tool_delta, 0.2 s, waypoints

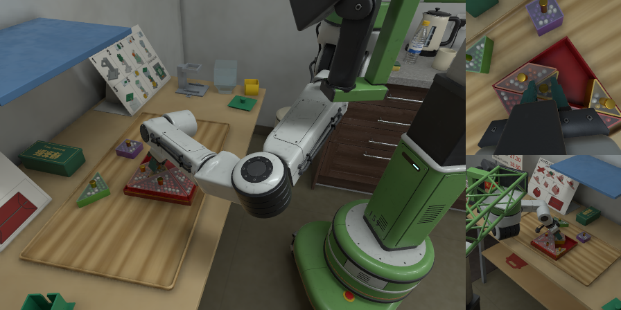R -221 607 693, -43 85 29, 55 0 83, 31. Base. Camera 667, 2 63 78, 100 -4 0

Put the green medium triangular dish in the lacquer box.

R502500495 B500500500
